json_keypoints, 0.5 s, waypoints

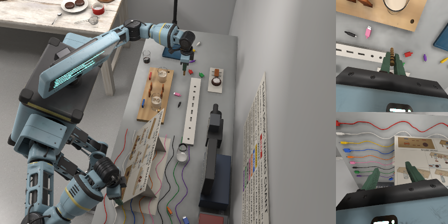R 390 -365 235, 13 2 -99, -25 97 -1, 72. L 560 477 133, 0 0 -100, 1 100 0, 11. Base. Camera 628 -853 1492, -7 59 -80, 99 15 2
{"right": {"points": [374.1, -368.2, 354.4, 401.4, -409.9, 235.9, 378.1, -320.9, 235.0]}, "left": {"points": [559.8, 476.3, 252.6, 559.8, 492.3, 132.7, 559.6, 461.1, 132.6]}, "base": [0.0, 0.0, 0.000]}

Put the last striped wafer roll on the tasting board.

{"right": {"points": [374.3, -368.3, 354.3, 401.5, -410.0, 235.9, 378.3, -321.1, 234.9]}, "left": {"points": [465.5, 527.1, 227.7, 464.7, 542.7, 107.7, 464.5, 511.6, 107.7]}, "base": [0.0, 0.1, 0.000]}
